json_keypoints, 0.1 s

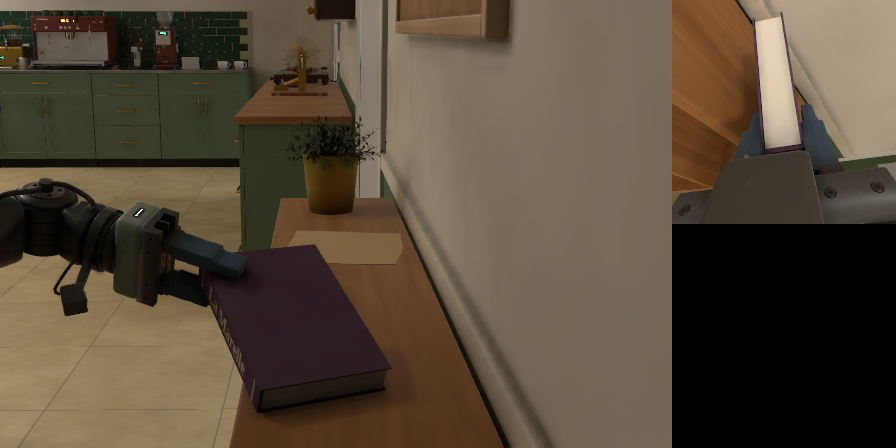R 533 -637 81, -24 -94 -26, -35 -17 92, 34. Camera -334 -728 338, 98 -2 -22, -2 -100 0
{"arm": {"points": [561.1, -525.1, 111.9, 542.3, -632.9, 55.6, 523.1, -641.9, 105.5]}}

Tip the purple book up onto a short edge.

{"arm": {"points": [543.9, -531.3, 141.5, 524.9, -640.2, 93.7, 515.4, -644.2, 111.0]}}
